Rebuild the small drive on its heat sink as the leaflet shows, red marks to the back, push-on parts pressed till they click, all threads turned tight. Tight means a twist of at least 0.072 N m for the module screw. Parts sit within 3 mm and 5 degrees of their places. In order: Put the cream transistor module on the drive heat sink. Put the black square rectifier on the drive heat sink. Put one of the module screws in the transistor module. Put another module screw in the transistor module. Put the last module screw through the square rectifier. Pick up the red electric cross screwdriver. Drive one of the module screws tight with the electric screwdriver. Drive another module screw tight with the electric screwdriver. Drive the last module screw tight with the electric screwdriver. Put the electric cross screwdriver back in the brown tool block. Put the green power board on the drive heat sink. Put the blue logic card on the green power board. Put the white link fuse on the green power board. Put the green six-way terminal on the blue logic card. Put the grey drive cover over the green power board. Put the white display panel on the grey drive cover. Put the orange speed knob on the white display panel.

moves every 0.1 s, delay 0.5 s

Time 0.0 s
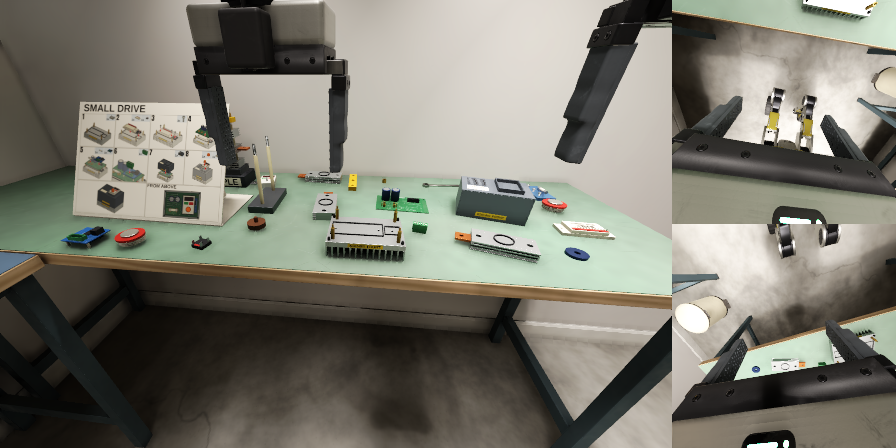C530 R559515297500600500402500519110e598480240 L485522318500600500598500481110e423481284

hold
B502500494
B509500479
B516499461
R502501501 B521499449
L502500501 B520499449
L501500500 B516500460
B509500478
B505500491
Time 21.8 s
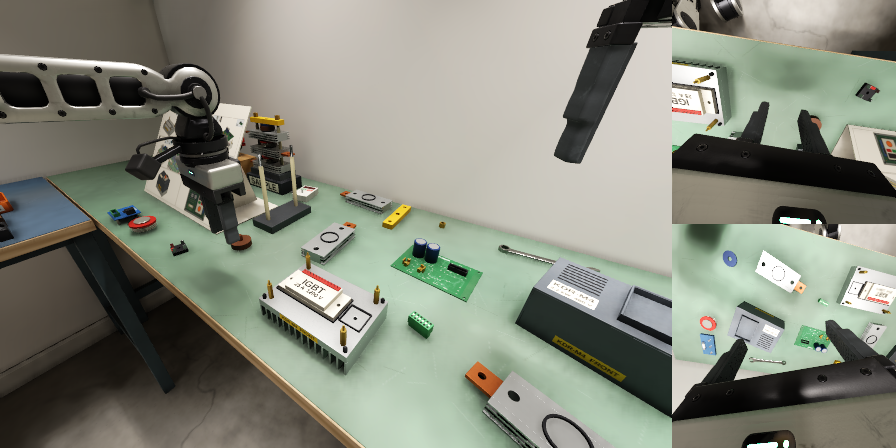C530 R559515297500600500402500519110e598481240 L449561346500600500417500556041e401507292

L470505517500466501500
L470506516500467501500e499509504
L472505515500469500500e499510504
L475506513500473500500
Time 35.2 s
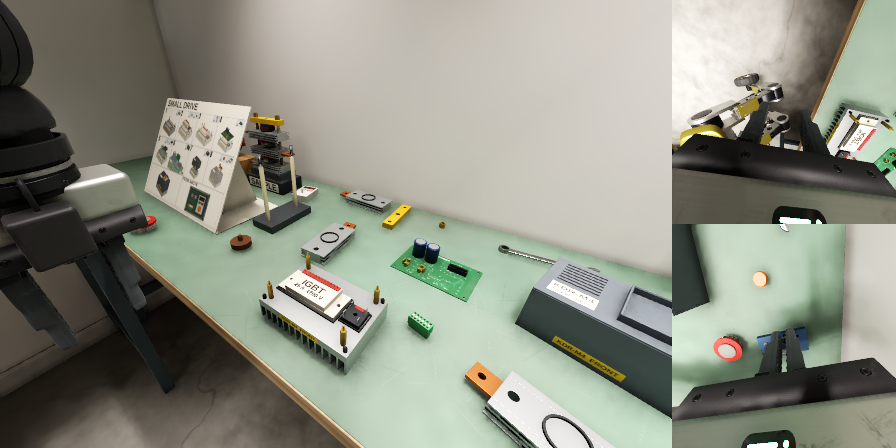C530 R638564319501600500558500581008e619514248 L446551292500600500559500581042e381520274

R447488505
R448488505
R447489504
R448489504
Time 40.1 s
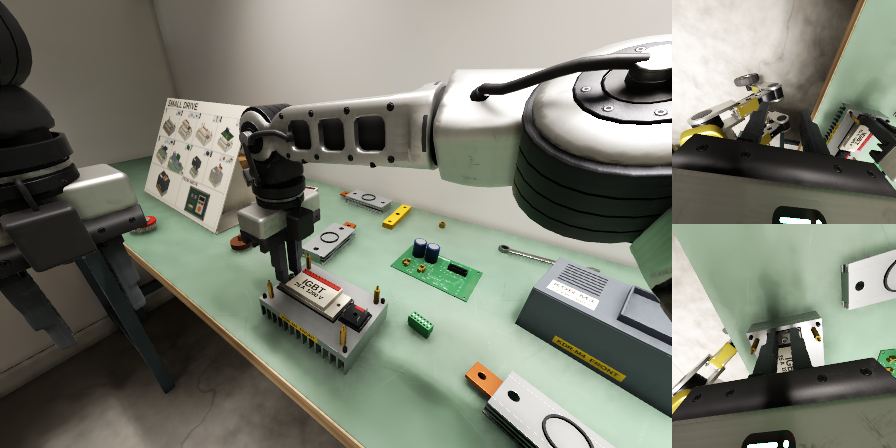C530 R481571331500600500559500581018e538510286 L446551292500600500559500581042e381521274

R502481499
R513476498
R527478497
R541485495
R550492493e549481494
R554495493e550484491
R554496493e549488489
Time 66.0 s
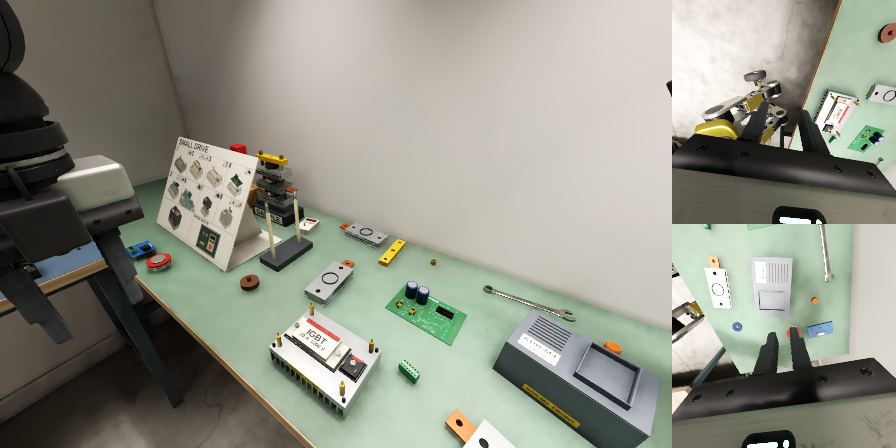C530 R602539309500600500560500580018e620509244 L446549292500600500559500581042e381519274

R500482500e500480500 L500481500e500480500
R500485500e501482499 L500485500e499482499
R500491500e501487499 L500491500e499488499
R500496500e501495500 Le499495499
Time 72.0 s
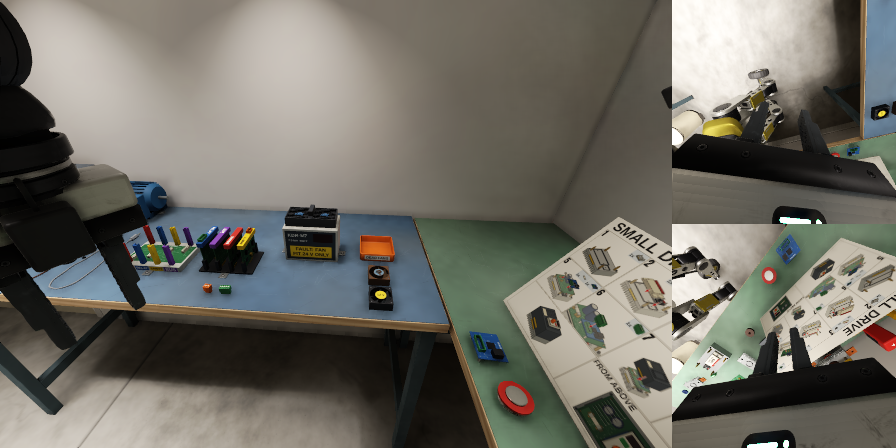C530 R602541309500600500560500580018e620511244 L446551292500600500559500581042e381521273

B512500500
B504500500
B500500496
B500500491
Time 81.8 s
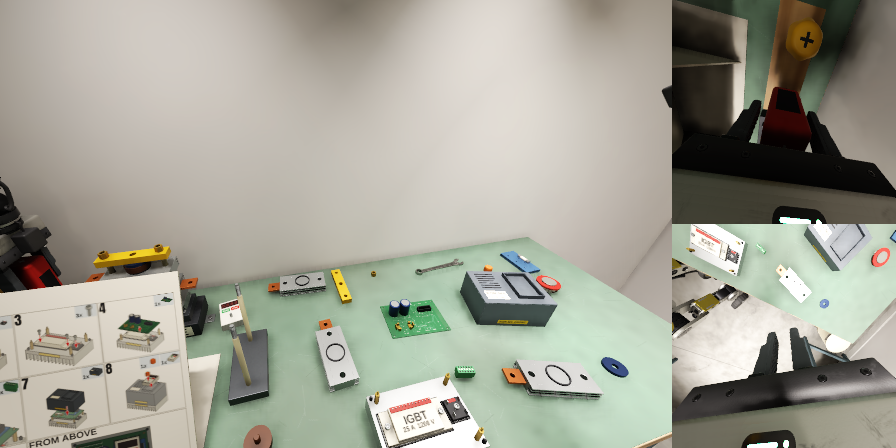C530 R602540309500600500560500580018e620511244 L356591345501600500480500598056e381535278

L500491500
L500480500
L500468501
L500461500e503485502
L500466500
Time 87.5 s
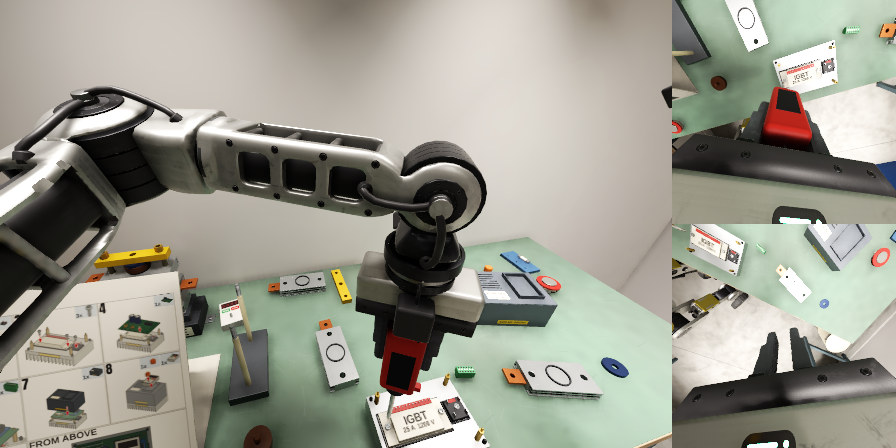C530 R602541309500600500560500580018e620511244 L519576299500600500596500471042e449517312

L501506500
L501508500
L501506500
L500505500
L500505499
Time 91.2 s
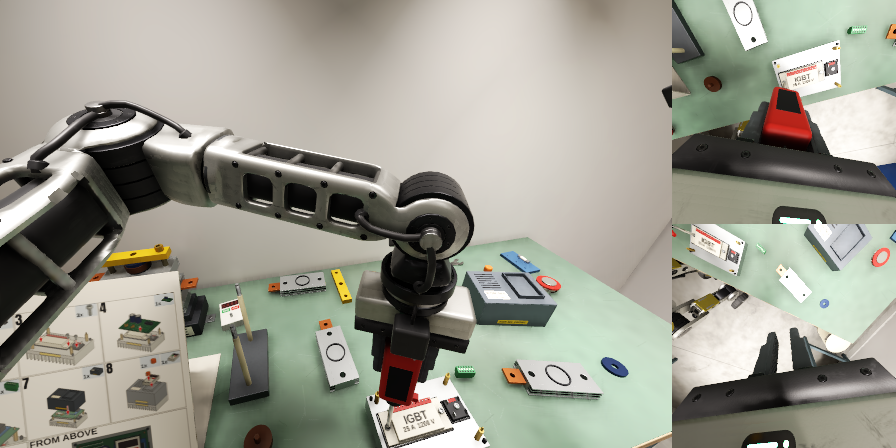C530 R602540309500600500560500580018e620511244 L520582299501600500597499474042e449519313

L500507500500498501500
L501504501500494501500
L501500501499494501500
L500496501
L500491500
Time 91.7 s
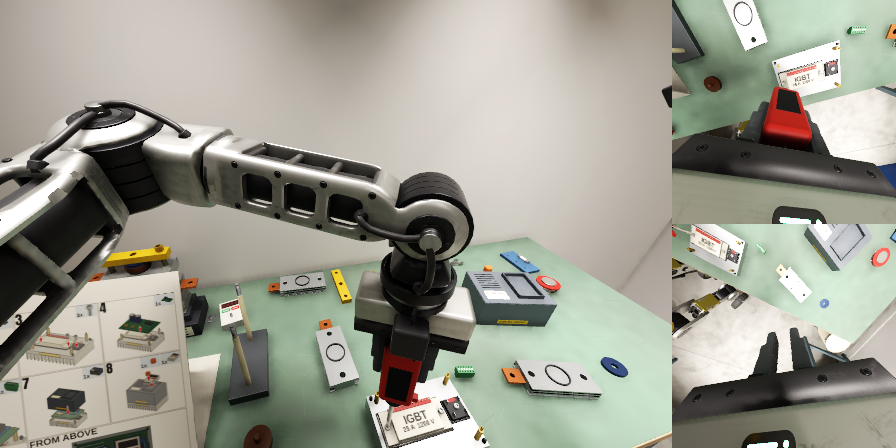C530 R602540309500600500560500580018e620511244 L519582299501600500596499473042e449519313

L500487500
L504487501
L509489502500501500500
L520494504501502500500
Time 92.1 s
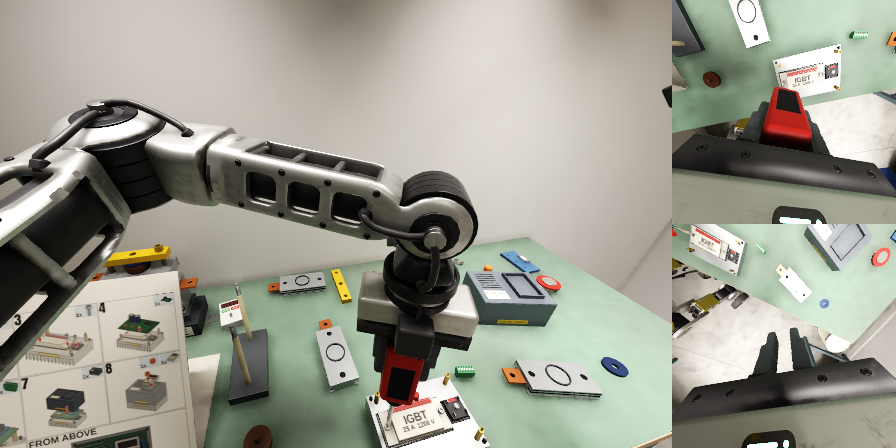C530 R602540309500600500560500580018e620511244 L520581299500600499598500480042e449518313

L529498507501503500500
L534499508500504499500
L534499508500504499500
L529499507500503499500
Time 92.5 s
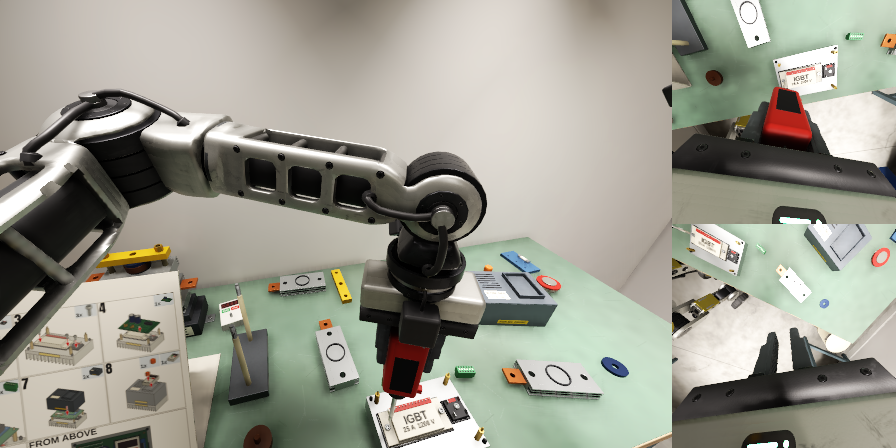C530 R602540309500600500560500580018e620511244 L521577299500600499598500479042e451516312

L523500505500503500500
L515501504
L509502502
L504502501
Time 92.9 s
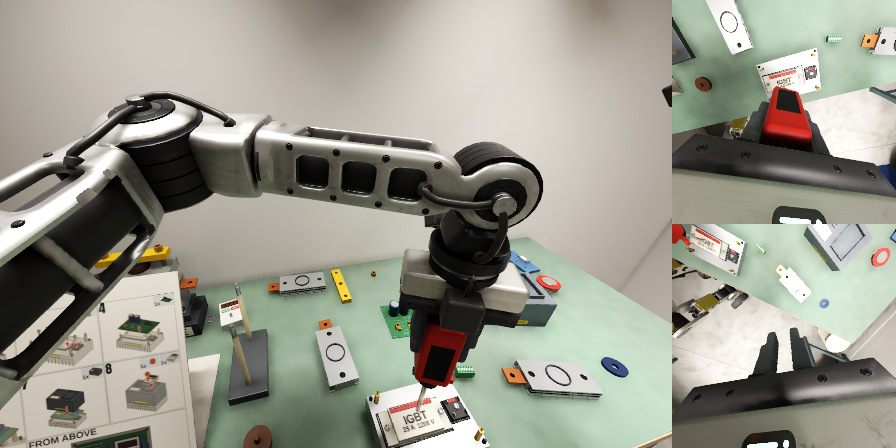C530 R602540309500600500560500580018e620511244 L535576302500600500597500474042e463518311

hold
hold
hold
L499502500
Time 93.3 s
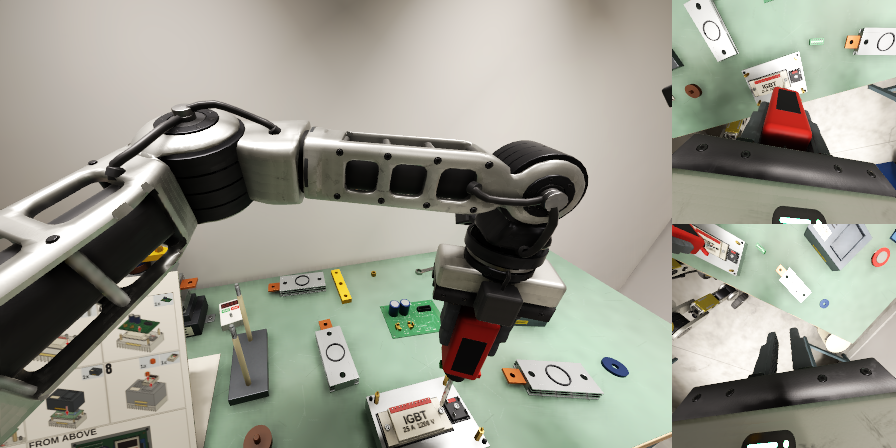C530 R602540309500600500560500580018e620511244 L542577304500600499596500472042e470519309

L499505500
L500507500
L500506500
L500505500
L500504500
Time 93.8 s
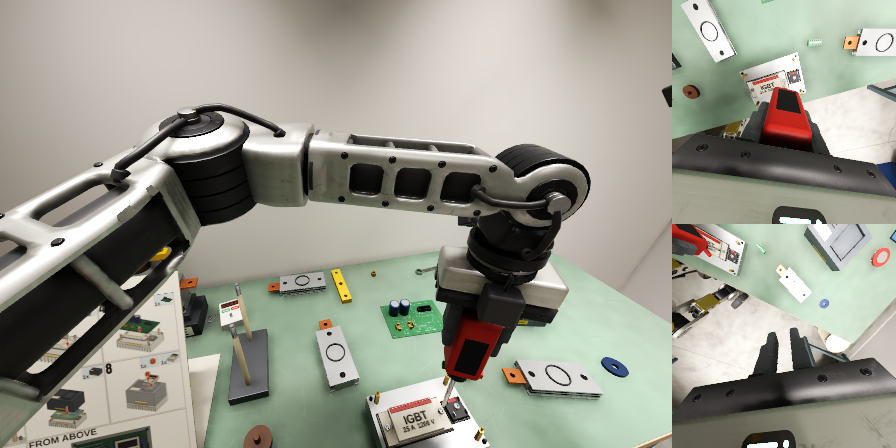C530 R602540309500600500560500580018e620511244 L542578304500600500596500472042e470520309

L500504500
L500506500
L500508500
L500510500
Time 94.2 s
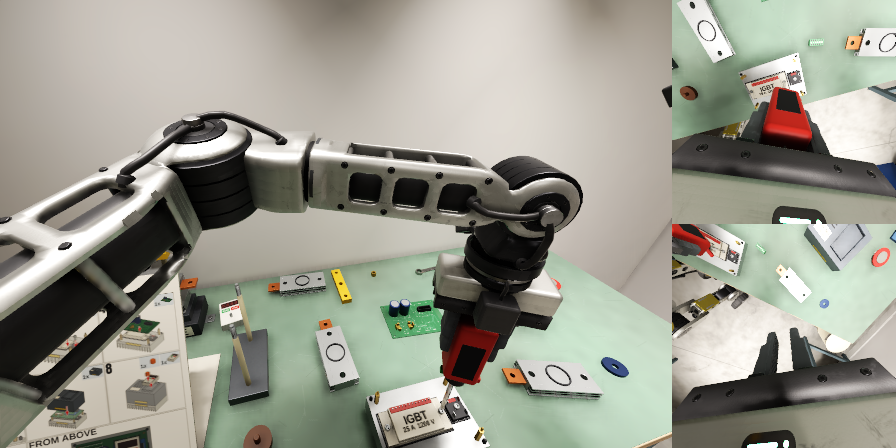C530 R602540309500600500560500580018e620511244 L542580304500600500596500472042e470521309

hold
hold
hold
hold
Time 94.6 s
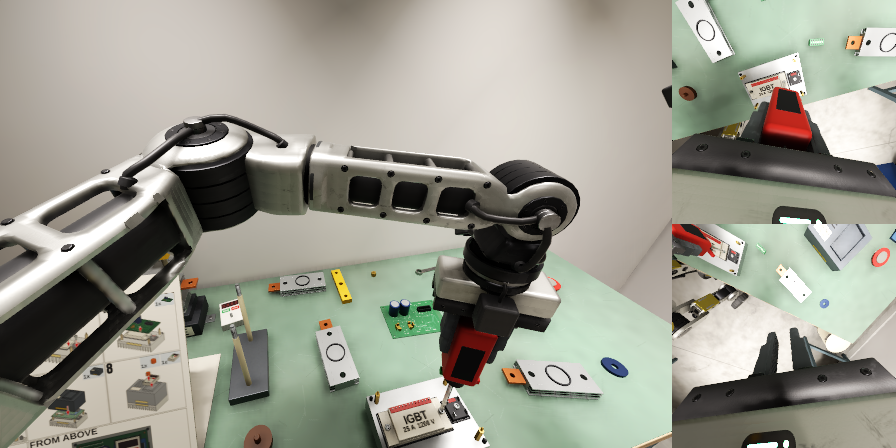C530 R602540309500600500560500580018e620511244 L542581304500600500596500472042e471522310

L499510499
hold
hold
hold
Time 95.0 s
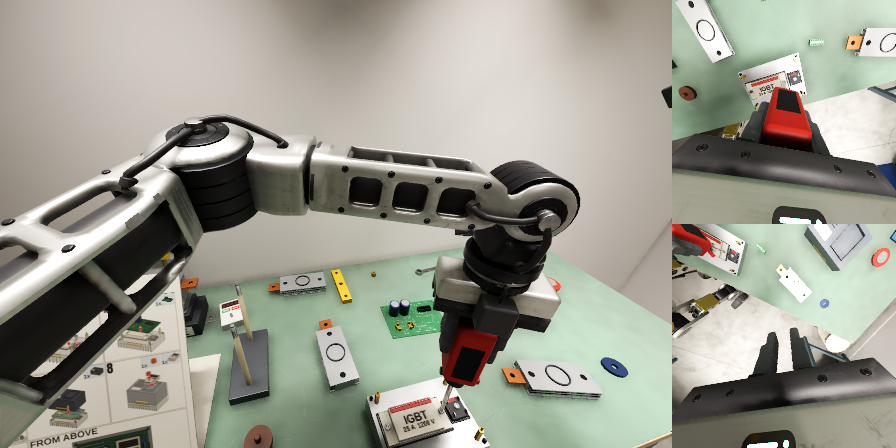C530 R602540309500600500560500580018e620511244 L542581304500600500596500472042e471522310

L500510500
hold
hold
hold
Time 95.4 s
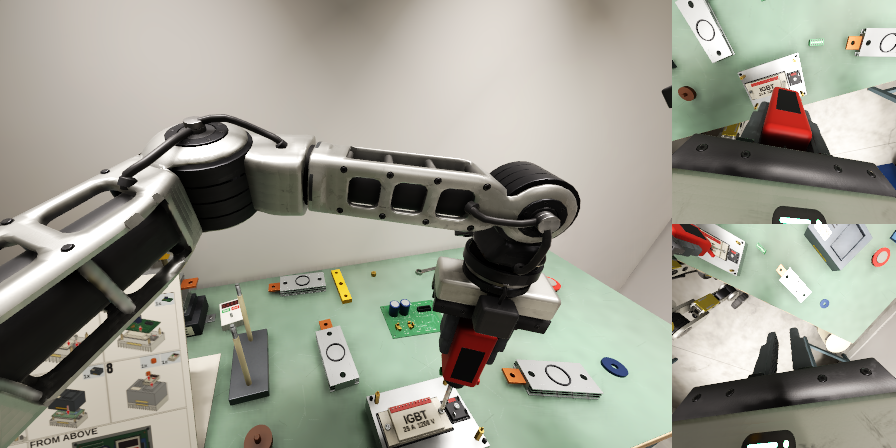C530 R602540309500600500560500580018e620511244 L542581304500600500596500472042e470522310

hold
L499510499
hold
hold
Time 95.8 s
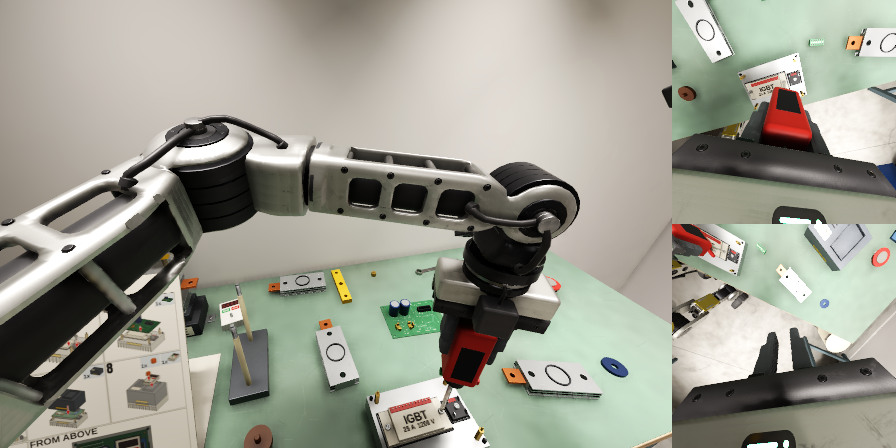C530 R602540309500600500560500580018e620511244 L542581304500600500596500472042e471522310

hold
hold
hold
hold
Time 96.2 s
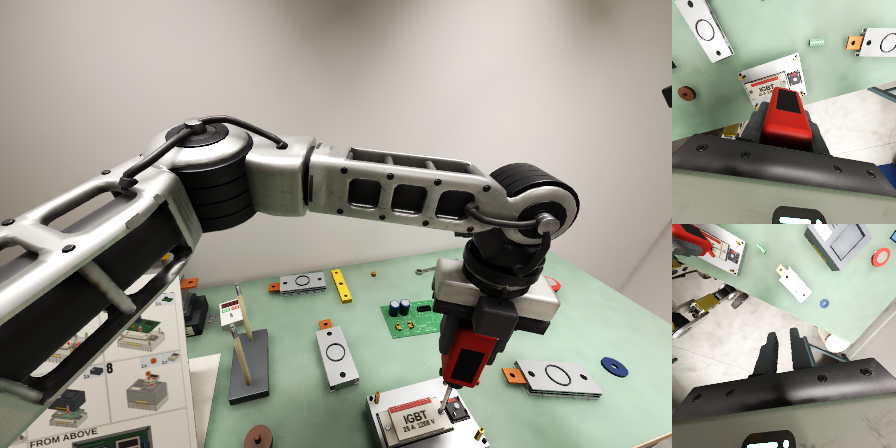C530 R602540309500600500560500580018e620511244 L542581304500600500596500472042e470522310

hold
L499508499
hold
L499509499
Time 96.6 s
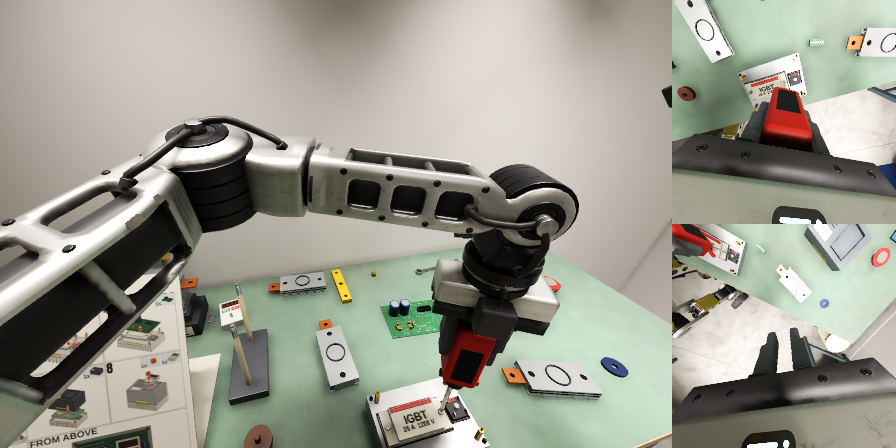C530 R602540309500600500560500580018e620511244 L542582304500600500596500472042e470522310

hold
hold
hold
L500507500500498501500
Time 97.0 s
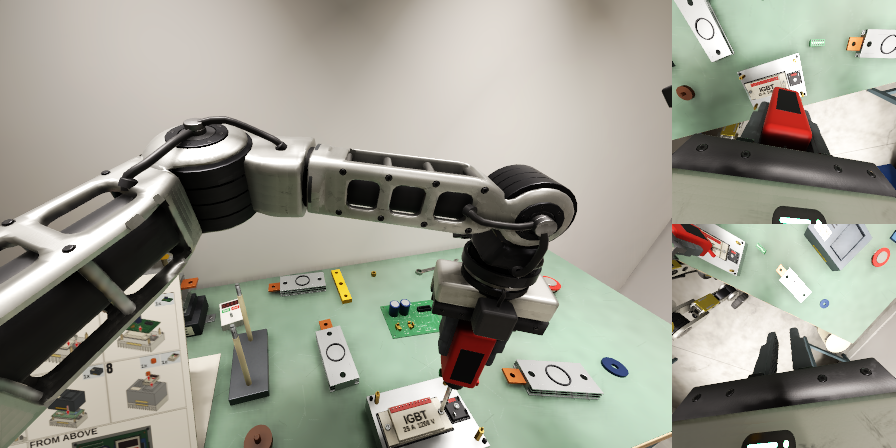C530 R602540309500600500560500580018e620511244 L542582304501600500596499474042e470522310

L500504501499494501500
L500501501499495501500
L500496500
L500491500500499500500
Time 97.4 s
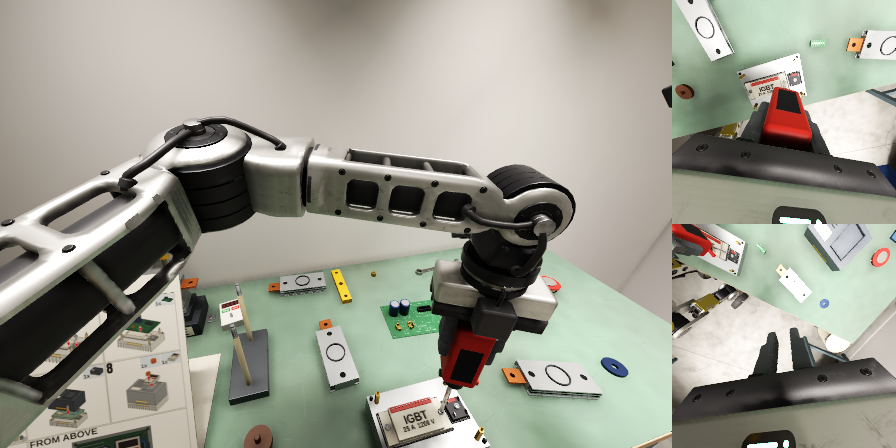C530 R602540309500600500560500580018e620511244 L542582304501600500597499474042e470522310

L500487500
L503487501500501500500
L507489501500503500500
L513493502501505500500
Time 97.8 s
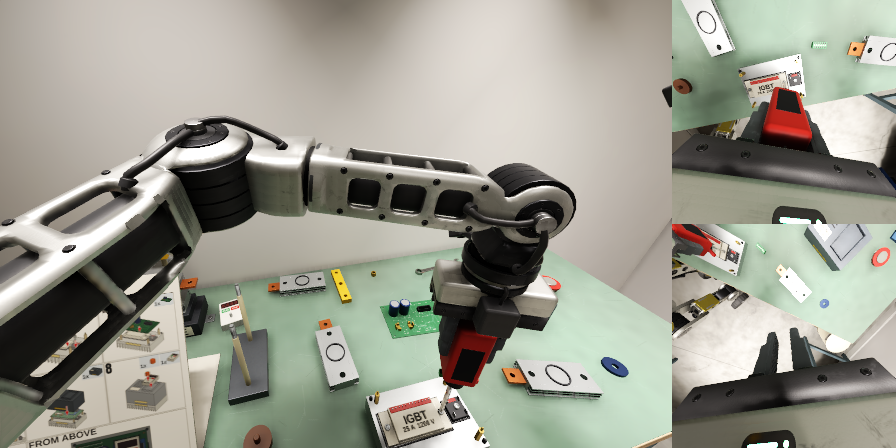C530 R602540309500600500560500580018e620511244 L542581304500600499598500480042e470522309

L517498503501506500500
L514501503500505500500
L508503502
hold
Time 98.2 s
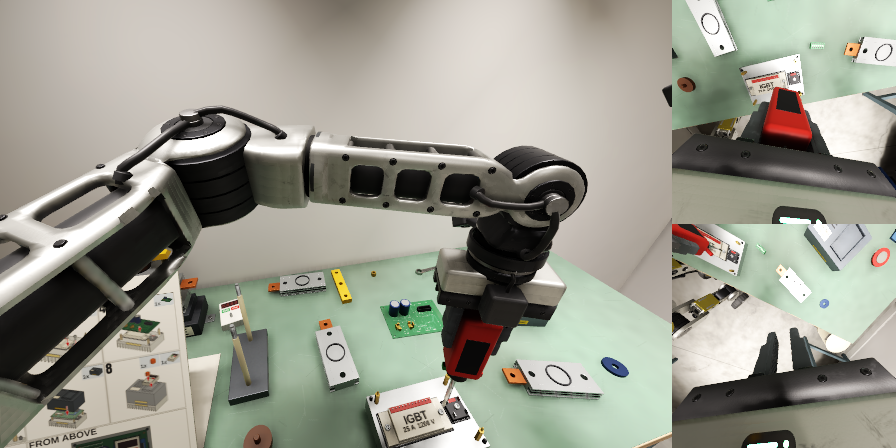C530 R602540309500600500560500580018e620511244 L543577305500600499598500478042e471520308

hold
hold
L500503501
L500506501
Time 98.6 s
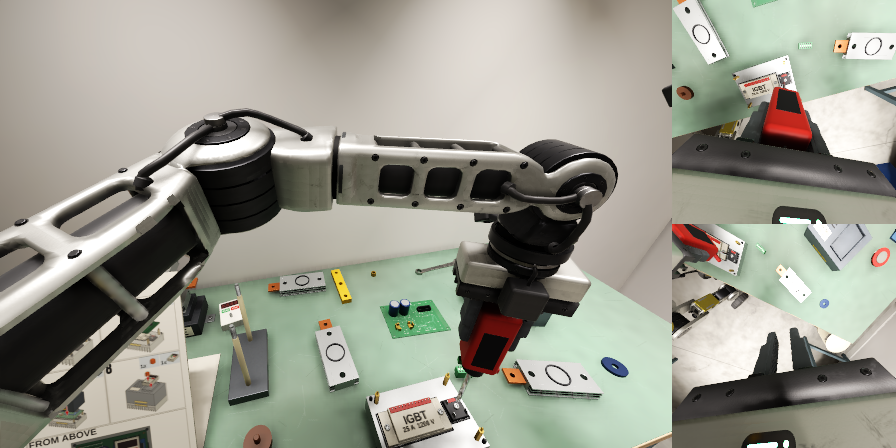C530 R602540309500600500560500580018e620511244 L549577306500600499596500472042e477521306

L500507500
L501506499
L501505500
L500504500
L500504500
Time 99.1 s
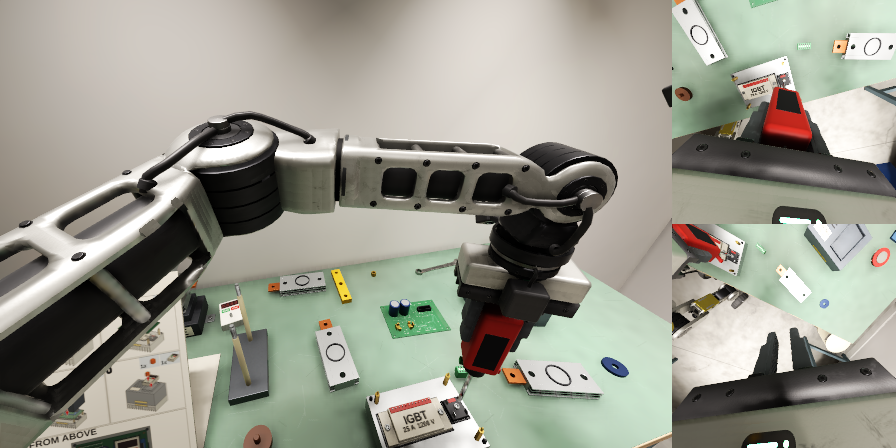C530 R602540309500600500560500580018e620511244 L549579306500600499596500472042e477522307

L500505500e500499500
L500507500
L500509500
hold
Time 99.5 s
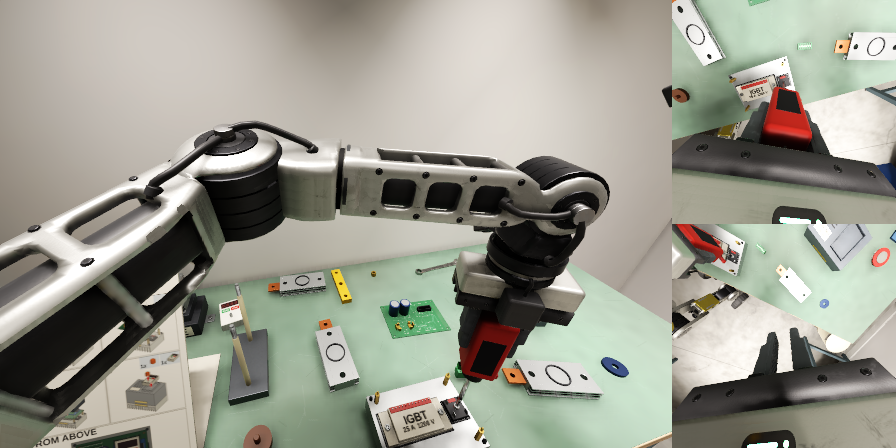C530 R602540309500600500560500580018e620511244 L549581306500600499596500472042e477523307

hold
hold
L500510501
hold
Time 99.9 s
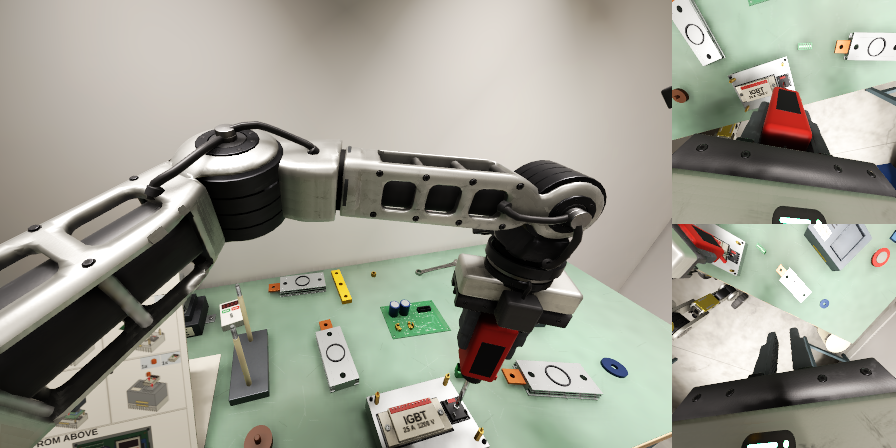C530 R602541309500600500560500580018e620511244 L549581306500600499596500472042e478523307

hold
L500510501
hold
L500510501
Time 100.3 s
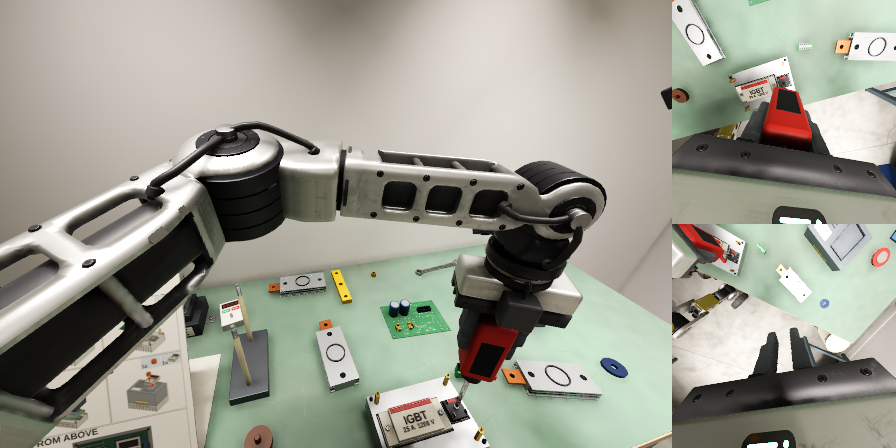C530 R602541309500600500560500580018e620511244 L549582306500600500596500472042e478523307

L500511501
hold
hold
hold
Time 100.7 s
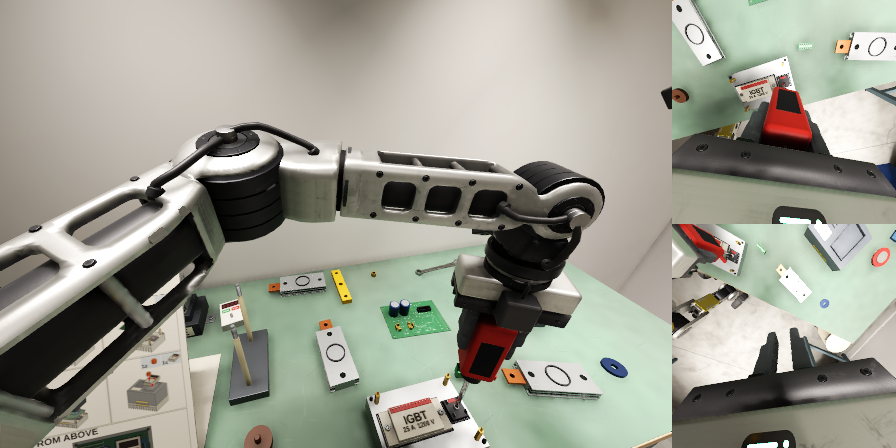C530 R602541309500600500560500580018e620511244 L549582306500600499596500472042e478523307

L499510501
L498510501
hold
L499509501
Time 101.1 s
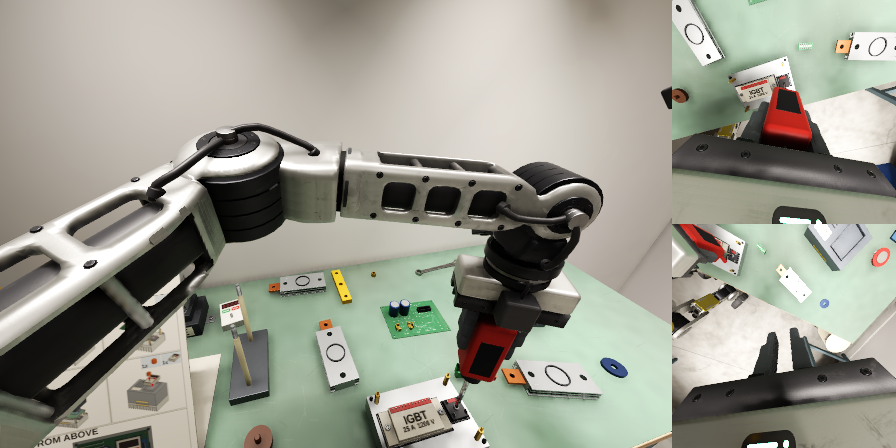C530 R602541309500600500560500580018e620511244 L549582306500600499596500472042e478523307

hold
hold
hold
hold
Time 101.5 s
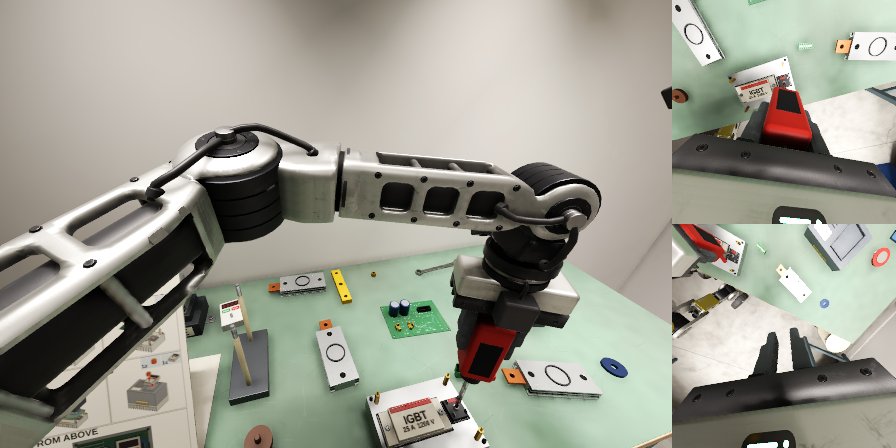C530 R602541309500600500560500580018e620511244 L549582306500600499596499472042e477523307

L499509500
hold
hold
hold
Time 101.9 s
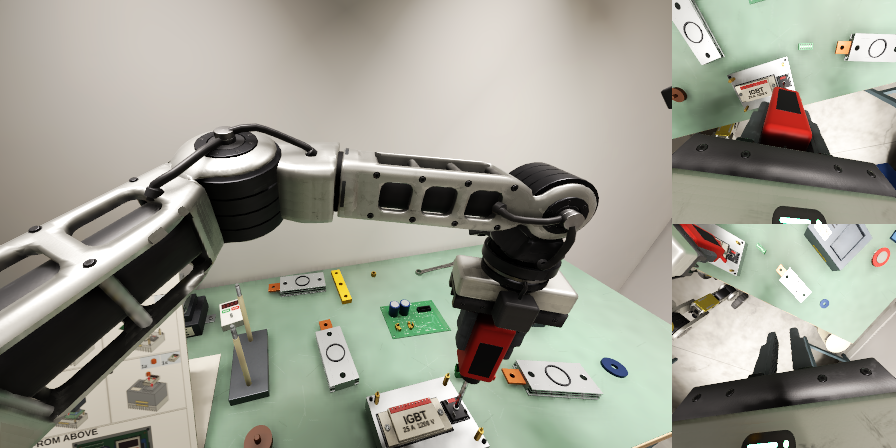C530 R602541309500600500560500580018e620511244 L549582307500600499597499474042e477523307

L500507500501498501500
L500505500501493501500
L500501500500494500500
L500497500
L500492500
L500488499
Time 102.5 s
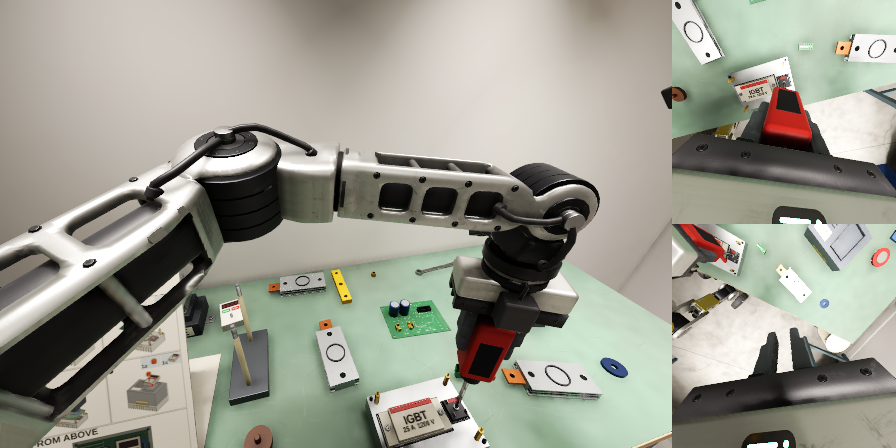C530 R602541309500600500560500580018e620511244 L549582306500600499597499474042e477523307

L500491499
hold
hold
hold
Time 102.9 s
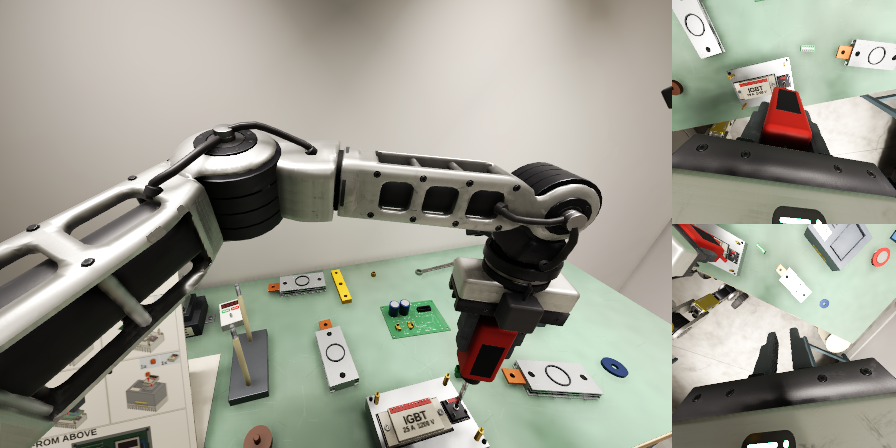C530 R602541309500600500560500580018e620511244 L549581306500600499598500480042e477522307

L500493500
L500488500
L500487500
L497489501500499500500
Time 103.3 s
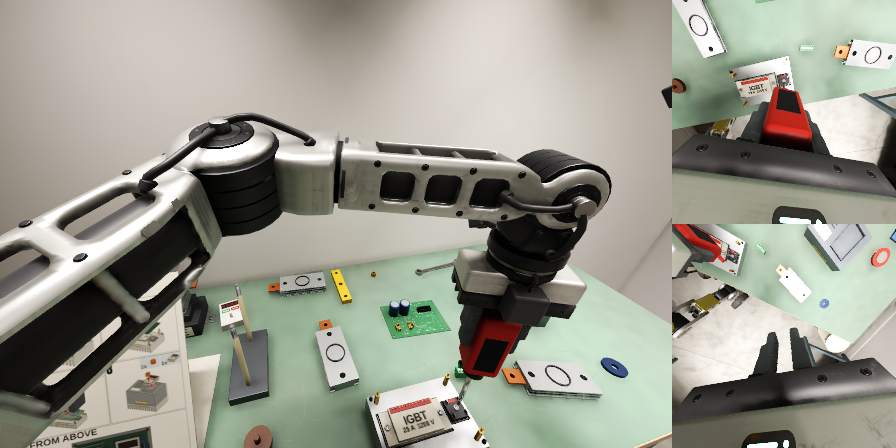C530 R602541309500600500560500580018e620511244 L549579306500600499598500480042e477521306

L485488505500496500500
L473486508500492500500
L466486510500490500500
L464488511500489501500
